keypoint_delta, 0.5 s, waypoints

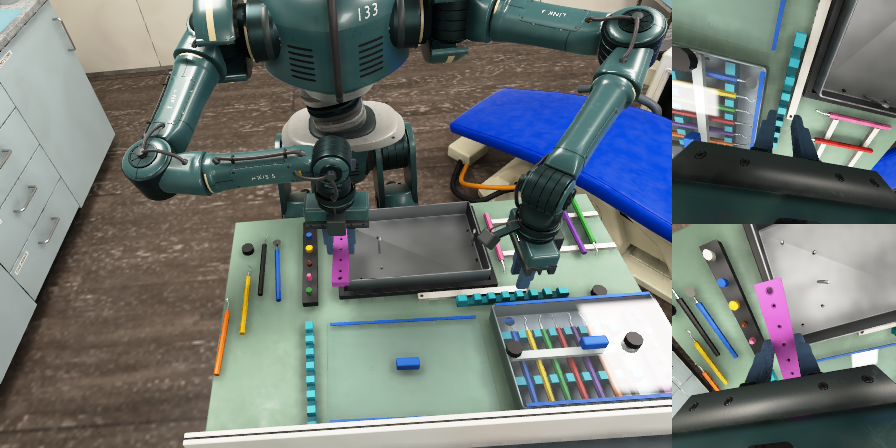R -47 700 607, -1 100 -1, 100 1 -3, 30. L 272 722 535, 0 100 1, -4 -1 100, 22. Base. Camera 1647, -6 72 69, 100 8 0

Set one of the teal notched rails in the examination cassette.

R539545555529500500470499505 L500500500 B500500500
